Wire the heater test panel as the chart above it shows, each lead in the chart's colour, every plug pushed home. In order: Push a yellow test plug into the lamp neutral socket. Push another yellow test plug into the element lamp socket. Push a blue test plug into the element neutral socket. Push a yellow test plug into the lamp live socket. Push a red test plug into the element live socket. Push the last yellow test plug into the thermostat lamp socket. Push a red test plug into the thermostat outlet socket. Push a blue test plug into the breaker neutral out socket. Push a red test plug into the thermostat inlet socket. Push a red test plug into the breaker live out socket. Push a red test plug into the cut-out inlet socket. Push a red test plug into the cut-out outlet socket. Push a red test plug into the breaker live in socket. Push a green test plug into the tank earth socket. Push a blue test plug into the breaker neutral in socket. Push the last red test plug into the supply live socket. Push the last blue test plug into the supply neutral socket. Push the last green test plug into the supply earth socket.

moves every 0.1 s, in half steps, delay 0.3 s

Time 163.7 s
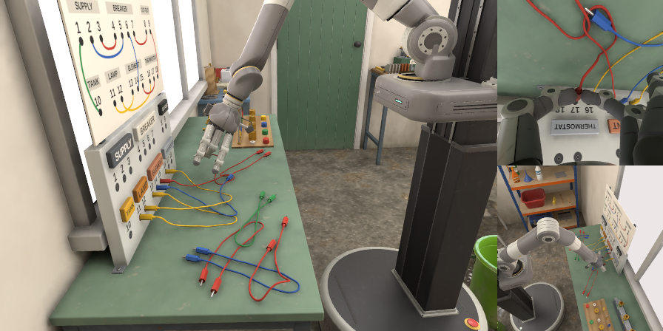C524 R457596491449585489510493401005t500483659i530607670m500511660r470606670e546455503

R468522501
R480512501t500515491m500480487r500501500
R488506501i500499501m500479487r500498501
R494502502t500512493i500495503m500483490r500497502
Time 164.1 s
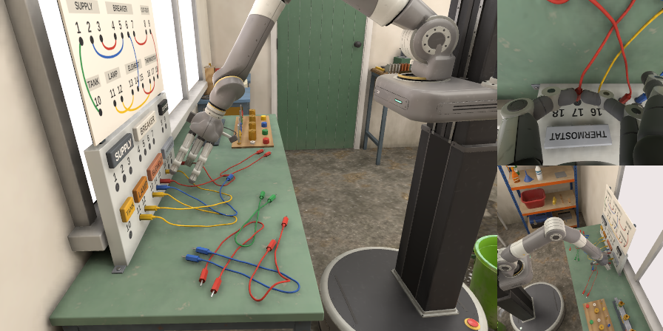C524 R446601490449585493502493400005t500483659i530603672m500511660r470603672e540464501

Rt500510494i500493503m500485492r500496502
Ri500495502r500496502
Ri500496502
Rr500497501
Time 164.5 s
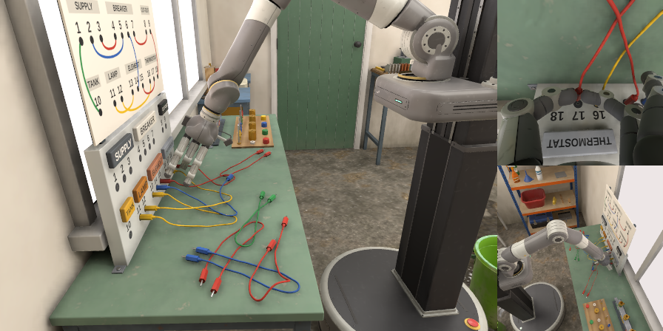C524 R443603490448585493502493400005t500483659i530600674m500511660r470602673e539466502

R498496500500492502500
R496494498500482504500r500497501
R496492498500480504500t500512492m500483489r500498501
R492494500t500514491m500480487
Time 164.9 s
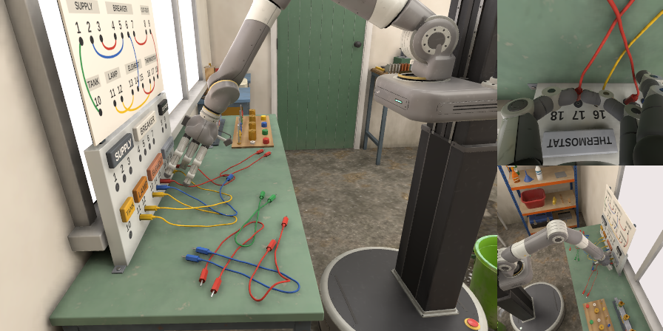C524 R443603490448585492503493400004t500483659i530596676m500511660r470598675e539466503

R492498500t500516490m500477485
R494502498t500514491i500498500m500480487r500498501
R494502500t500511493i500497501m500485490r500496501
Rt500510494m500485491r500498501
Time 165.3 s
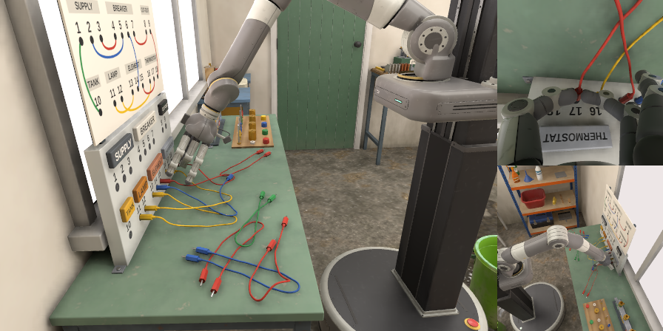C524 R442601489447584487514493401004t500483659i530595676m500511660r470595676e540467511

R496500500t500510493i500501500
Rt500512492m500483489r500501499
Rt500511493
Rm500484490
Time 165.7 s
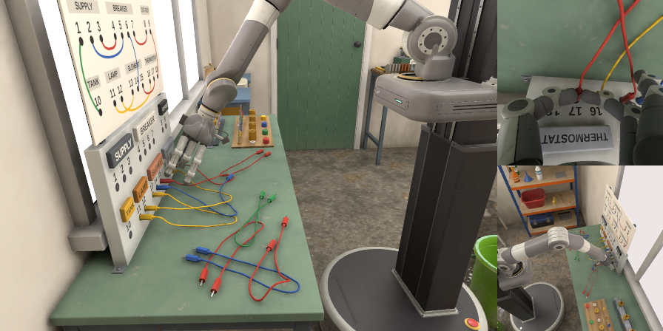C524 R441602489448584487514493401004t500483659i530593677m500511660r470593677e540468511

Rt500512492m500482488r500501500
R498500500t500510493i500499500m500485490r500500501
R494498500t500511493m500483489
R492498500t500513491m500480487r500501500
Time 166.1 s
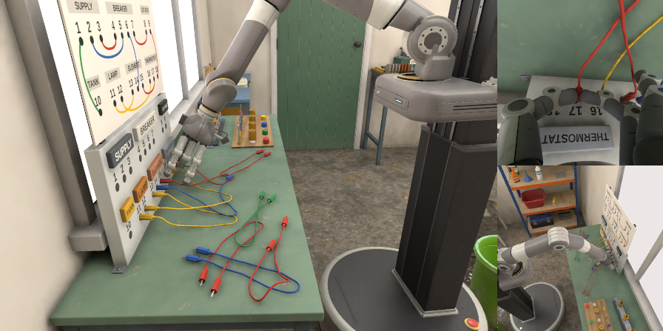C524 R441602489447584487514493401004t500483659i530594677m500511660r470593676e540468511

R488498499t500515490i500501499m500478485r500501499
R486498497t500517489m500475483
R488498497t500519487m500472480
R490498500t500520486i500501500m500471479
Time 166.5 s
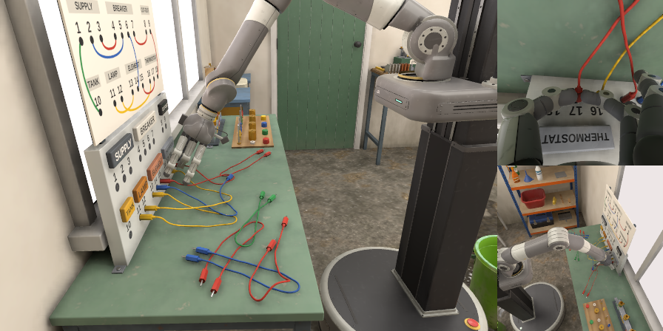C524 R440602490448584487514493401004t500483659i530593677m500511660r470594677e539469512

R488498499t500522485m500470479
R490500498m500476486
Rt500519487i500499500m500480488r500499501
R498500500500500500500t500520486m500478486
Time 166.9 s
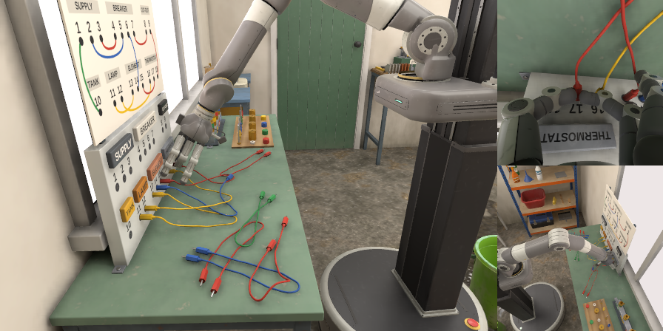C524 R438601489447584487514493401000t500485659i530595676m500503654r470595676e539470513

Rm500477485
R498500500t500520486r500499500
Rr500499500
R500500500500500500500t500521486
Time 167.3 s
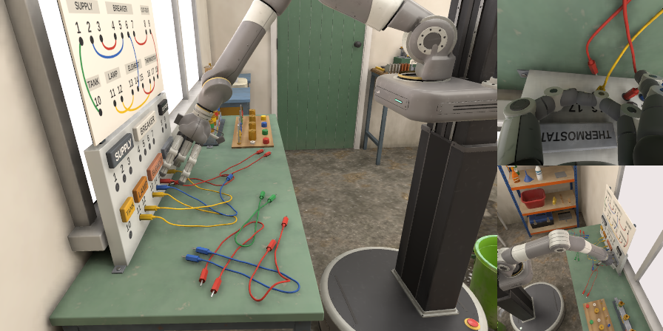C524 R437601489447584486515493401000t500486659i530594676m500503655r470595676e539470514

hold
Rt500521485m500476484
hold
hold
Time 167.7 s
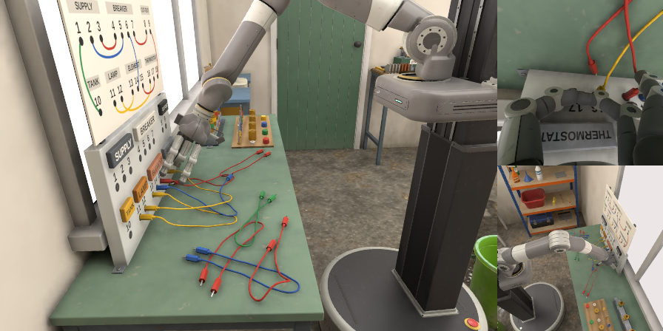C524 R437601489447584486516493401000t500487659i530594676m500504656r470595676e539470515

R504500500500500500500t500519486i500503499m500478486r500502499
R510498500500498500500t500509492i500514494m500491495r500510495
R516496501500496498500t500496497i500519490m500510502r500522488
R522496503500494498500t500489500i500521487m500518504r500522487
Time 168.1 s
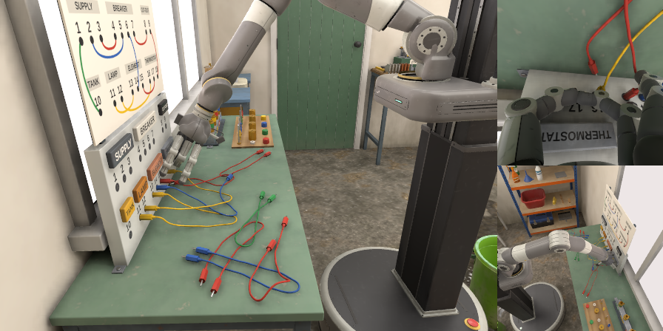C524 R438601489447584486516493401000t500487659i530594676m500504656r470595676e539470514

R526498505500490498500i500515489r500516489
R528500501500488498500t500493500i500513490r500510492
R526502501500482496500r500508493
R522506499500476496500t500499499
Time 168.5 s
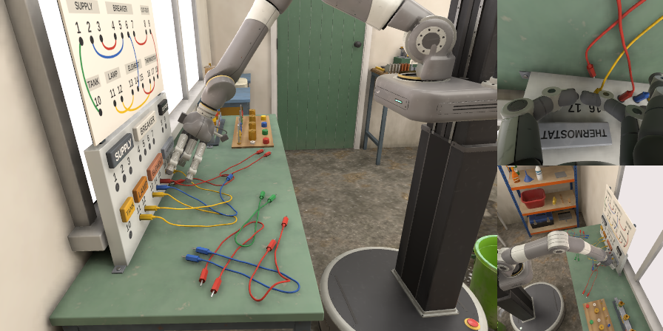C524 R442600489449584483521493402014t500480658i530617664m500517659r470617663e541469519

R518508501500472496500
R516510499500470496500
R512508499500476498500r500503497
R508506498500484498500
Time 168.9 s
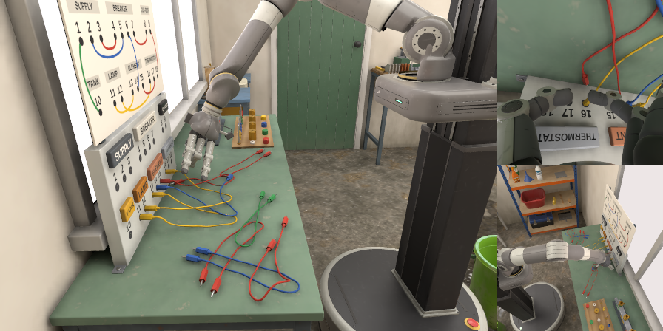C524 R447601489455586476537494407021t500477657i530625657m500521660r470622659e545474533

R504502498500492500500
R500500498
hold
R500500500
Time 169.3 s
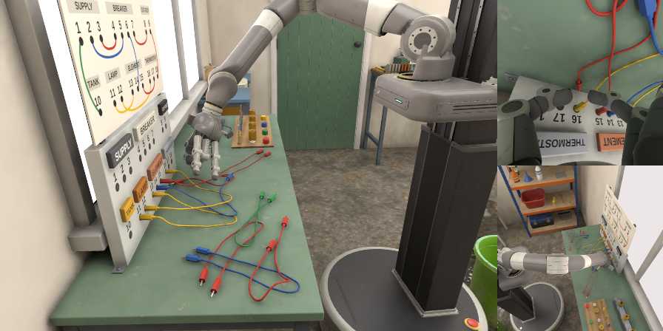C524 R449603489459587471549494413022t500476658i530625657m500521660r470622659e547480542

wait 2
R498510498t500501500m500498500r500502498
R496522496t500503499i500498502m500495498r500500499
R492532496t500501499i500499500m500498499r500503498
R492536494t500504499i500498502m500495498r500501499
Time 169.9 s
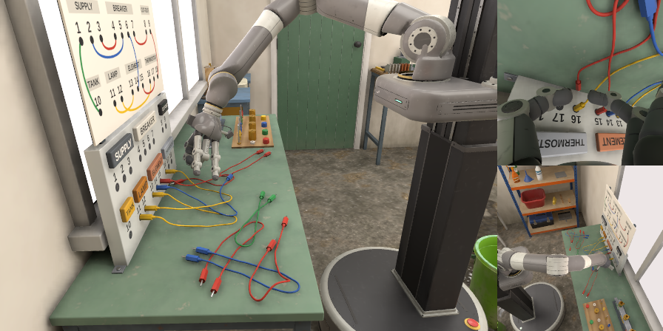C524 R449603488459586471549494413021t500476658i530625657m500521660r470622659e546481542

R496534496t500501500i500501499m500499500r500505496
R498530498t500503499i500500499m500495498r500501499
R498522500t500499501i500504496m500503502r500505496
R500516500
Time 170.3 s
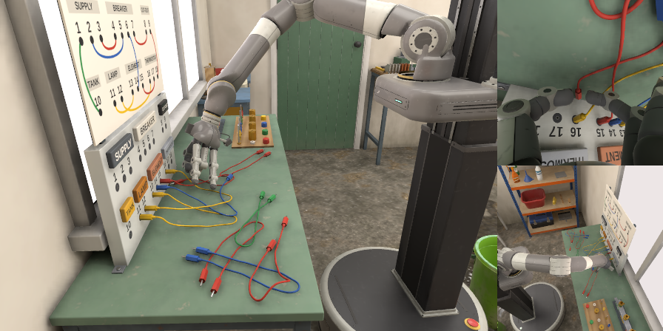C524 R448611487459586471549493413014t500479657i530621660m500517658r470620661e543486540

R502510502m500504502
hold
R502506498i500503497
Rt500504500m500496500
